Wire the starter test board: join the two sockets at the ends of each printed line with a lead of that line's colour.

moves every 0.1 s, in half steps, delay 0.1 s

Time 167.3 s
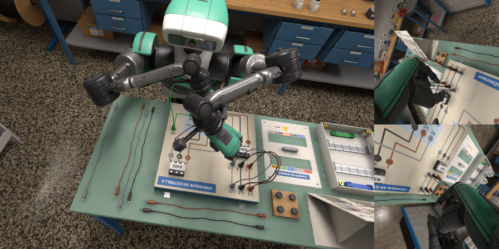C557 R519651339506545411555573540010t515529624i515565625m506544574r490540566l478539559e429643380 L531653326508597522419494558010t515471625i515435625m507457574r490460566l479461560e579609377

R384532460480466576500 L478498576488434533500
R384536458488466577500 L469500579490424533500e527486526
R387538457493466580500 L466500576492420529500e518482529
R389542455497466580500 L460502573497420526500e511482526
R391544455504466579500e464486531 L456502571501418522500e505482523
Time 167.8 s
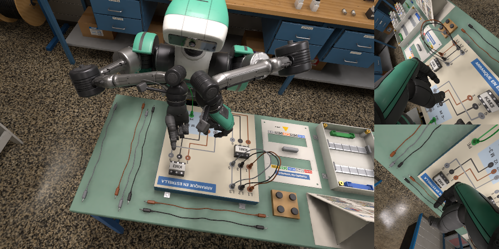C557 R490658329508538408484592536010t515529624i515565625m506544574r490540566l478539559e417642388 L523652344472596505404472504010t515471625i515435625m507457574r490460566l479461560e586605384

R391552453510468578500e472478531 L455502567504418519500e498488516
R394558448516470579500e481484522 L451500562508416513500e496500501
R401574440522472580500 L448502560511416508500e492510485
R412588436528476578500 L446502557516416504500e489510480
R430610432533480573500 L444502555518418502500e485512478
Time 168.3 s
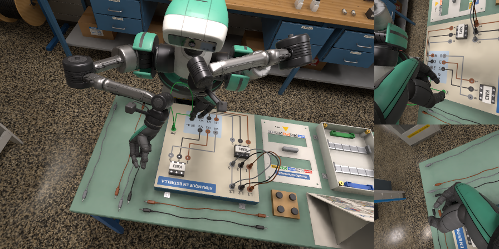C557 R463673317502553415422554532010t515529624i515565625m506544574r490540566l478539559e413639391 L511652360464592484430462439010t515471625i515435625m507457574r490460566l479461560e584605384

R450626435535484567500 L442500553518420498500e481512479
R469630447531488557500 L441500551521420495500e474508482
R481620461525492542500 L437500548525420491500e470508484
R489594476515494524500 L433500550528420490500e467502490
R493566489507496511500 L431502549530420486500e468508486
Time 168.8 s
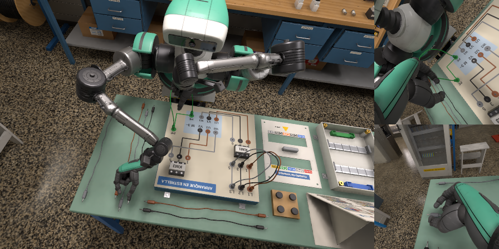C557 R453702304481570432405503530010t515529624i515565625m506544574r490540566l478539559e425648381 L497652374482596481488479403010t515471625i515435625m507457574r490460566l479461560e577606380

R496536497 L431504549533422482500e465506487
R498520502500500502500 L431510547535424480500
R500508500 L431516545537426479500e466510485
L431524545539428477500e468512486
L432536543542430473500
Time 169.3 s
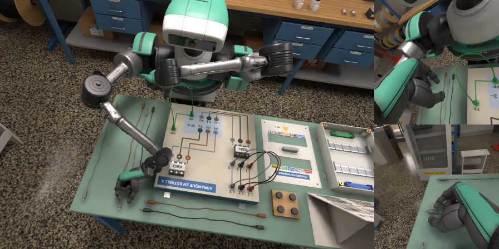C557 R452709304479570432404500529010t515529624i515565625m506544574r490540566l478539559e426650380 L481654387505600506551503414010t515471625i515435625m507457574r490460566l479461560e568608378

L434550542544432472500
L440570538546434470500
L452590530547434468500
L467614520547438468500
L480632511544444470500
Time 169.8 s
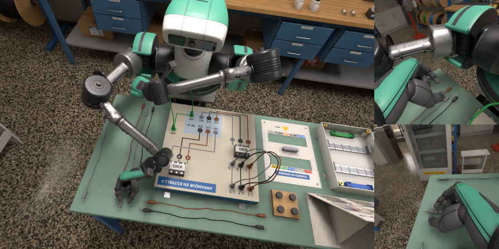C557 R452710304479571432404500529010t515529624i515565625m506544574r490540566l478539559e426650380 L467670399515585550591508459010t515471625i515435625m507457574r490460566l479461560e560613374

L489650509533460478500
L493656509518476486500
L497628508507488495500
L499586506500496498500
L500554502
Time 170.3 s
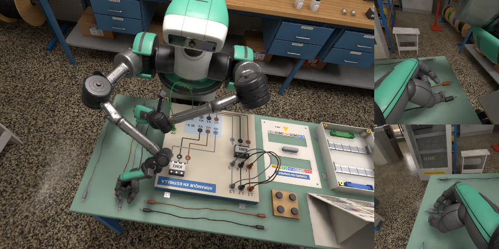C557 R452710303479571432404500529010t515529624i515565625m506544574r490540566l478539559e426650380 L465703402511570571599500485010t515471625i515435625m507457574r490460566l479461560e554629364

L500538502
L500522500
hold
hold
hold
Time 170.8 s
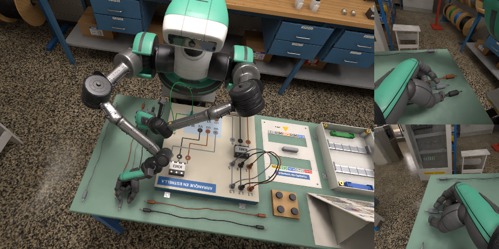C557 R452710304479571432404500529010t515529624i515565625m506544574r490540566l478539559e426650380 L465710402511571570599500485010t515471625i515435625m507457574r490460566l479461560e553632363

hold
hold
L502498502
L501498504
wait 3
R488508496 L489508509
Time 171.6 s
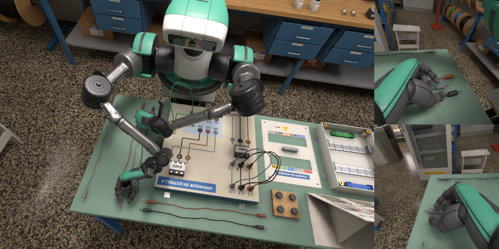C557 R452710303479571432404500529010t515529624i515565625m506544574r490540566l478539559e426650380 L465709402511571570599500485010t515471625i515435625m507457574r490460566l479461560e553632363

R476518495500498498500 L481518518
R474524495 L481524518e481528493
R484524498 L488524511e491530489
R494520499 L496520503e497526492
R500514500 L500514502e499520494
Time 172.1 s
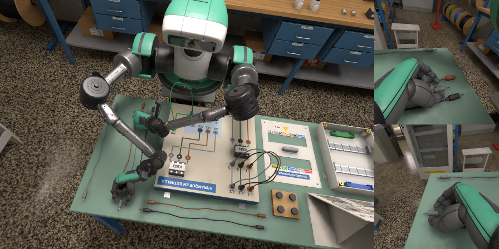C557 R448715302481571432404501528010t515529624i515565625m506544574r490540566l478539559e424652381 L461715405511571570599500485010t515471625i515435625m507457574r490460566l479461560e550638361

hold
R500506500
hold
hold
Rt499503500i500498500 L500500500t500497500i500502500
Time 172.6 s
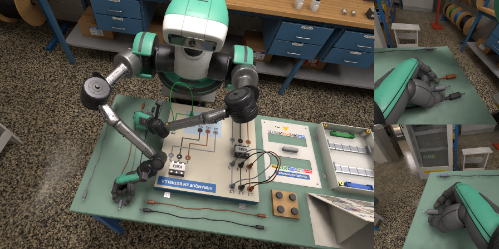C557 R448716302481571432404501528010t516529624i515565625m506544574r490540566l478539559e424653380 L461716405511571570599500485010t515471625i515435625m507457574r490460566l479461560e550639361

Rt499505500i500496500 Lt499494500i500504500
Rt499505500 Li500504500
Rt499506500i500495500 Lt499495500i500505500
Rt499505499i500496500 Lt499494499i500505500
Rt499506499i501495500 Li500505500
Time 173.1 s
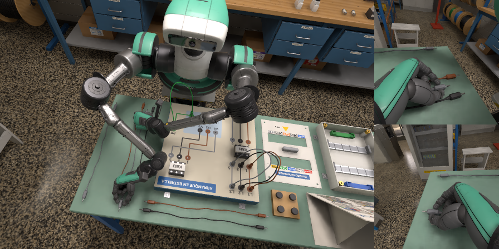C557 R448716302481571432404501528002t516534625i516560626m506544574r490540566l478539559e424653380 L461716405511571570599500485002t516465625i516440626m507457574r490460566l479461560e550639361

Rt499503499i500498499 Lt500497499i501503499
Rt500507498i501493498m500500499r500500499l501500499 Lt500492497i501508497m500500499r500500498l500500499
Rt500511496i502489496m500500497r500500497l501500497 Lt501489496i502510496m500500497r500500497l500500497
Rt500507498i501494498 Lt500493498i501506498l501500497
Rm500500497r500500497 Lm500500497r500500497
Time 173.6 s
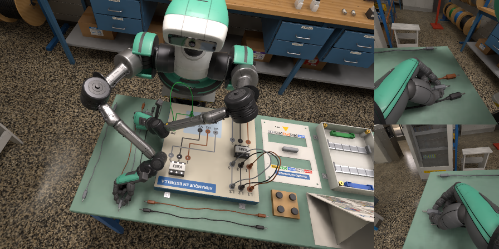C557 R448716302481571432404501528000t516536624i516559625m506544571r490540563l479539557e424653380 L461716405511571570599500485000t516464624i516441625m507457571r490460563l479461557e550639361

Rm500500497r500500497l500500498 Lm500500497r500500497l501499498
Rm500500497l500500498 L500500500m500500497l500500498
Lm500500497r500500497l500500498
Rm500500497r500501498l500501498
R500496502 L500496500m500499498r500499498l500499498
R499478504504500501500 L500482498498500502500
R501454506508500499500t500506498m500500499r499501499l500501499 L499462494494500501500
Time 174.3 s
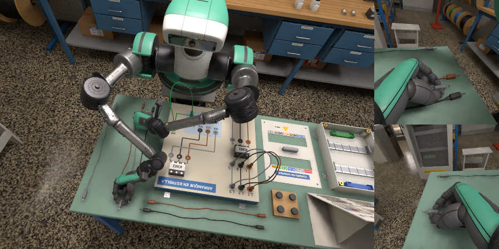C557 R448715303481571433404500528001t516536624i516559625m507544566r491541559l479540553e424652381 L461715405511571570599500485001t515464624i516441625m507456566r490459559l479460553e550638361

R503426510513500496500 L499438490486500502500
R502402514519500494500 L500418488480500501500
R502382516527500492500e495434520 L498398486471500504500t501493498m500500499r499499499
R502370518534500490500e513410522 L498384484465500505500t501491497i501508497m500500498l500499499e516440534
R502362518538500489500t500507498i501493498m500500499r500501499e531394528 L498376482463502505500t501490497i501509497r500499498e526396576
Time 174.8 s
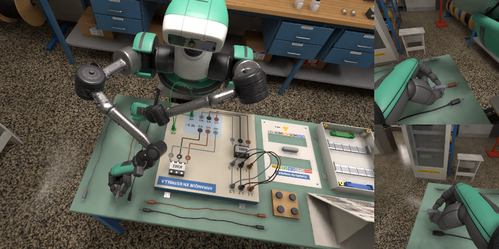C557 R448690307485584448404500528001t516536624i516559625m507544566r490541558l478541553e423638385 L461694401508584554599500484001t516464624i516442625m507455565r490458558l478459553e556620369

R504362517538500489500t500509497i501491497m500501498l500500499e543400528 L499376480463500505500t501489496i501511496m500500498r500499498l500499499e520390595
R504370519534500490500t501510497i502490497r500501498e545420524 L498386486465500505500t501491497i501509497
R502382518527500492500t500506498i501495498e548436519 L498398488471500504500t501492498i501508498l500500499
R503402510521500495500e540454515 L498416486479500503500t501491497i501509497m500500499e519468541
R501426508515500496500r500500501 L500436488486500502500t501494499i501506498e514486518
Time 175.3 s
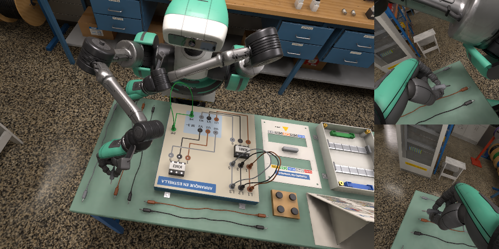C557 R449659312492596472404500528001t516536624i516559625m507545564r490542557l478541552e434618391 L460667396504596528599500485000t516464624i516441625m507455563r490458556l478458551e562600388

R501460504i501493498m500499501 L499464492m500500501r500500501l501500501
R500486502i501494499l501500501
hold
L500500502
Rt501505499 B500501500
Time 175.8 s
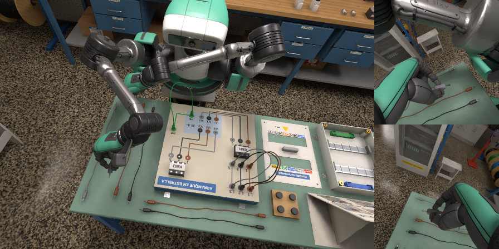C557 R449655313493597475404500528001t516536624i516559626m507544565r490542558l479541553e436616391 L460662395504597526599500485001t516464625i516441625m507455564r490458557l479458552e563600389

B499508500
B498521499
B496536498
B495545497
B494546498
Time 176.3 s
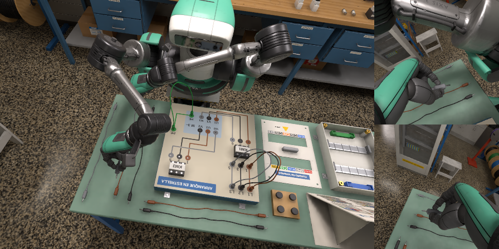C557 R460655312493597475404501528001t516536624i516559626m507544565r490542558l479541553e448617391 L471662395504597526599500484001t516464625i516441625m507455564r490458557l479458552e575600388

B495539498
B497527499
hold
hold
hold
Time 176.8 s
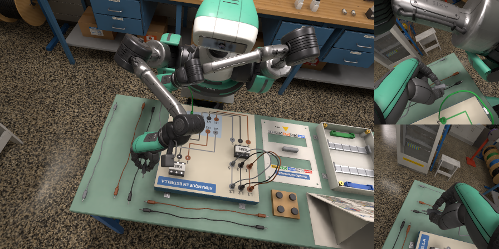C557 R473654312492597475404500529001t516535624i516559626m507544565r490542558l479541553e459617391 L484662395504597526599501484001t516464625i516441625m507455564r490458557l479458552e587600387

hold
hold
hold
hold
L498500500
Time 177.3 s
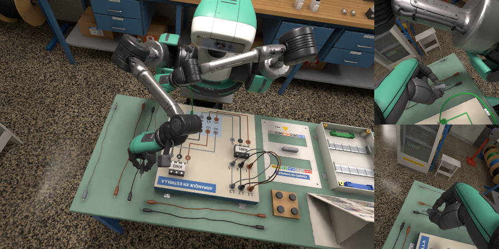C557 R473654312493597475404500529001t516535624i516559626m507544565r490542558l479541553e459616391 L484662395504597526599501484001t516464625i516441625m507455564r490458557l479458552e586600387

hold
hold
hold
hold
R502498502 L502498498
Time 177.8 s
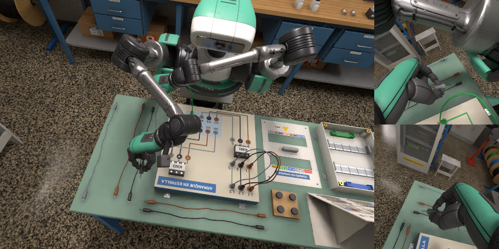C557 R472655312493597475404500529001t516535624i516559626m507544565r490542558l479541553e459617391 L484662395504597526599500484001t516464625i516441625m507455564r490458557l479458552e586600387

R506490515500500498500e500486512 L507486491500502502500
R514482530501500492500e495476524 L519472478497506504500
R527486556504502482500e477476533 L538464459493516509500e544518470
R538498580506506473500t501507498i500493497e459484537 L557464439490524517500e565538450
R545508599511510461500t502508498i501492497m500500499r500500499l500500499e442496541 L575470421487534522500
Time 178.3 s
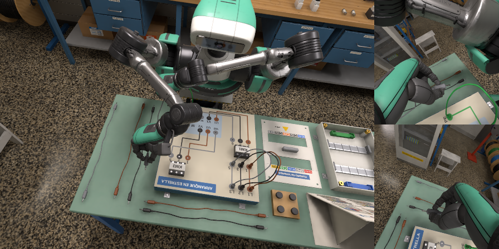C557 R477653323503597477405510531001t516535624i516558625m507544565r490542558l479541553e455612397 L490656387500598521596506474001t516464625i516441625m507455564r490458557l479458552e595603382

R550510608516516454500t501510497i501491497m500501499e436506540 L586478415482542526500t501493498i501507498r500500501
R550506610521522450500t501511497i502490497m500501498r500501498e441510536 L595486422480548530500t500492497i501508497r499500500
R548502609525526451500t501512496i502488496e447512533 L600496435480548532500t501490497i502510497m500500499r500500499l500500499
R547500605530528454500t500513495i502487495e452516528 L602506447480548532500t501489496i502511496
R547498599534532458500l500501499e458518525 L601510455480548530500t501488496i502512496r500499499
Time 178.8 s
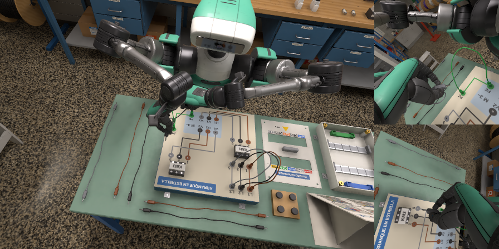C557 R491654350538592488424539552000t517536624i516558625m507545563r490543556l478541552e441614407 L513653367480597509575521438000t516464624i516441625m507455564r490458557l478458551e617619372

R546498595537534463500 L600514463480550530500t501486495i502514495r500499499
R546498597541534467500t501513496 L599520467480550530500
R548498597544534472500 L600522473480550530500
R549504599548534476500 L602526477480550530500m500499499
R551518602549534482500 L603532483480550530500e554548519
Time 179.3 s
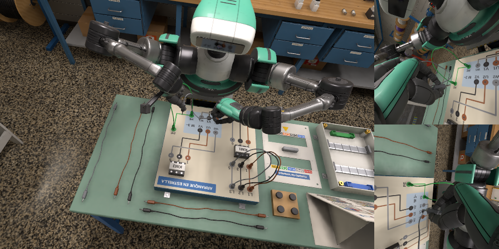C557 R505654375560580501455533583001t517536624i516558625m507545563r490543556l478542551e432619413 L538658358457590505536523409000t516463624i516441625m507455563r490457556l478458551e634635372

R549536599550532487500 L604538490482548530500e551544525
R542568580550530490500 L607546502482548530500e554544533
R533598557547526494500 L605560514480548530500
R532612535537518497500 L589576526480546530500
R535616523524512499500e503532462 L566592533482544526500
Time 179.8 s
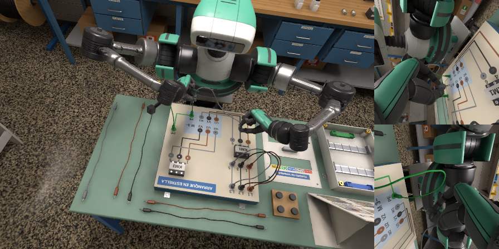C557 R515672393568572515479500598001t517536624i516558625m507545563r490543556l478542551e426628412 L563672359438577512492510401000t516463624i516441625m507454563r490457556l478458551e648648381

R538602515e516520458 L532596533487534519500
R539586513e522514459 L500588528492522511500
R533566510500500500500e521512462 L481570520497512506500
R527550510e520506470 L476554513
R521536507t499514495e517506476 L479538509
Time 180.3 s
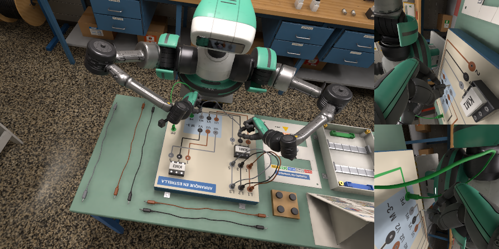C557 R524693396568571517481495598001t517536624i516558625m507545563r490543556l478542551e430632402 L564692364433571520473502404000t516463624i516441625m507454563r490457556l478458551e651655383

R517528506t499512496i502490497 L483528508t501492497i501510497
R510514503t499508498i501494498 L492514503t501495498i501506498
Rt500506498i501495498l501499501 L496504501m500501501r500500501
Rm500499501r500499501 Lm499501502l500500501
Rt500507498m500499502 Lr500501501
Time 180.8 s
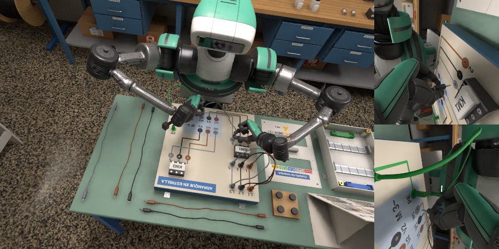C557 R527697397568571517481495598001t516536624i516559625m507545563r490543556l478541551e432633400 L562696366433572520473502404001t516464624i516442625m507455564r490457557l478458551e650656382

Rr500499501l500500501
hold
hold
R500508500503500496500 L502510500498500502500
R500518500503500494500 L504518501497500504500
R500518500503500494500 L504518501499498504500
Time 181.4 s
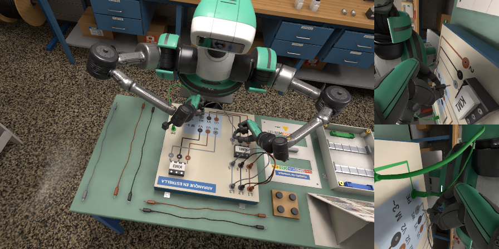C557 R527698397569570518481494598000t516536624i516559625m507544565r490542557l478541552e432634399 L562697365432571519473501404001t516464624i516441625m506455564r490458557l478458552e650656382

R500512498 L502512500
R500508498 L500510500
R500508500 L500508502
hold
Ri501493498
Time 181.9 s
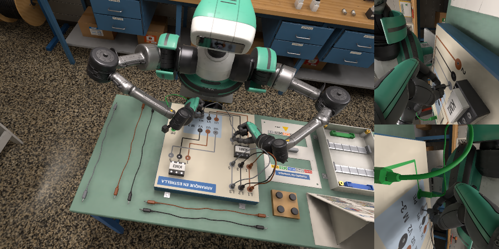C557 R527700397570569518481494598000t516536624i516559625m507544565r490542557l478541552e431636398 L562700366431570519474500403001t516464624i516442625m506455564r490458557l478458552e651657383

Rt500508498i501491498r500501500 L500500500
Rt500510497i501490497m500501499r500501499l500500499
R500502500t501512496i502488496
R500506498t501513495i502486495m500501498 L500504498
R500510498t501514495 L500508498
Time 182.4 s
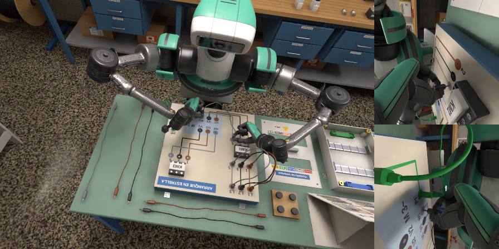C557 R527701397570569518481494598000t515537624i516559625m507545564r490543557l478541551e431636398 L562700366431570519474500403001t516464624i516442625m506455564r490458557l478458552e651657383

R500512498 L500512498
R500512498 L498512498t502493499i501508498
R503510496 L498510498t502491498i501509497
R503508496 Lt502490497i501510496m500500499r500499499l501500499
Lt503489496i502512496
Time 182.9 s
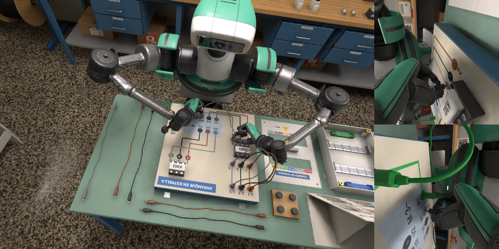C557 R526702397570569518481494598000t513538624i516559625m507545563r490543556l478541551e432637398 L562702365431570519474500403000t515464624i516442625m506455564r490458557l478458552e651658382

R502506498500500500500 Lt503487496i502513496
hold
R502502498 Li502514495m500499499
R502498498
R502500498 Lr499500499
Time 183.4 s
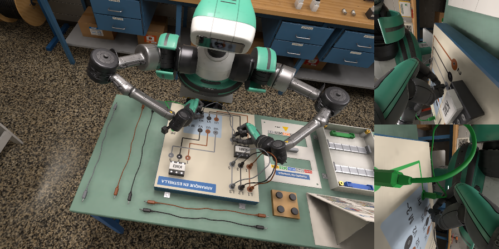C557 R526702397570569518481494598000t513538624i516559625m507545563r490543556l478541551e432637398 L562702365431570519474500403000t515463624i516442625m506455563r490457557l479458551e651658382

R502506498
R502508498
hold
hold
R502500498t503512496 L500500500t502491497i501509497
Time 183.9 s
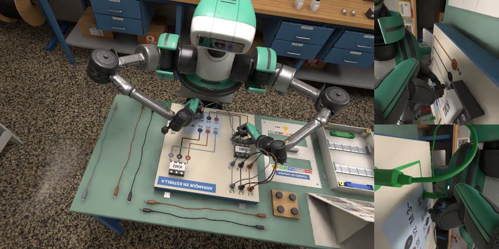C557 R526702397570569518481494598000t513538624i516559625m507545563r490543556l478541551e432637398 L562702365431570519474500403000t515464624i516442625m506454563r489457556l478458551e651658382

R500496500t503507498i501491497m500499503r500499502l501500501 L500498500t501497499i501503499
R500496500t502498500i500499499r500499504l501499503 L500498500t500501500i500499500
R500494500t501493501i499504500m499499510r500499505l501498505 L500496500t500501500i500499500
R502484500496496499500t501492500i499505500m499499508r500499504 L500484502t500502500i500498500
R502472502494494501500 L498472502500502500500t500502500i500498500
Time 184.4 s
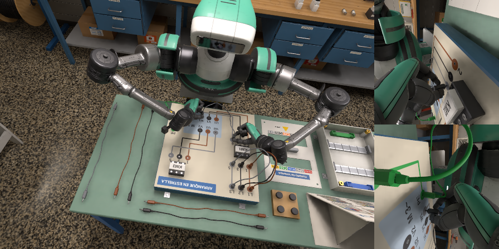C557 R526701397570569518481494598004t515533624i515562625m506544569r490541561l479540555e431637398 L562701365431570519474500403003t516465624i516440625m506454563r489457556l478458551e651658383

R502470502492492501500m500500502r500500502l500500502e507474507 L498468502t500504500i499496500
R502474502492492501500t500499500m500500502r500500502 L496474501498502500500t500503500i499498500
R502484500494494501500l500500502 L498484502t500503500m500502503r500501504l500500502
Rt500501500r500500502l500500502 Lm500501503l500501503
Ri500499500 Li500499500m500500506r500502507l501502506
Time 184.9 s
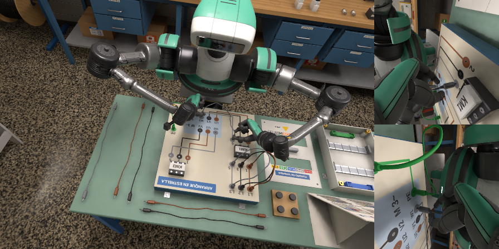C557 R527696397568571518475500597010t515529624i515565625m506543574r490541564l478539558e433632400 L562695366432571519473499404009t515470624i515437625m506456565r490458559l478459553e651656382

Lm500500504l501502505
Rr500499501 Lt500498500i500502500m500501508r500501506l501501505
R500502502t500504500i500495500 L496500499t500495500i501505500
R502504502 L494502499
Ri501495500 L494502499t500495500i501505500
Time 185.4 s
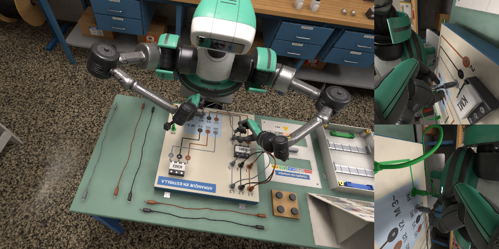C557 R527696397568571518475500597005t515532624i515561625m506543574r490540566l478539559e433632399 L561695366432571519473500404003t515466624i516440626m506457574r490460566l479461559e650656382

Rt500503500i501495500 Lt500496500i500505500
Rt500503500i501495500 Lt500496500i500505500
Rt500503500i500495500 Lt499495500i500505500
Rt500503500i500495500 Li500505500
Rt500503501i501495500 Lt500496499i501505499
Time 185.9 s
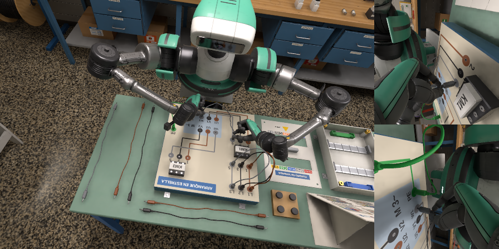C557 R527696397568571518475500597000t515536624i516555626m506543574r490540566l478539559e433632399 L561696366432570519473500404000t515462625i516444626m506457574r490460566l479461559e650656382

R500504500t500501500i500498499 L500502500t501488496i502514495m500500498r500500498l500500499
R500508498t501506498i502492497m500500499r500500499 L500506500t502480493i504521492m500500497r500500497l500500497
R500510498t502517494i503482493m500500497r500500497l501500498 L500510498t502477491i504523490m500500497l501500497
R501512496t503525490i504477489 L502514498t503476490i505525489m500500497r500500497
R501512496t503524492i504480491m500500497r500500497l501501497 Lm500500497r500500497l501499498e500498500
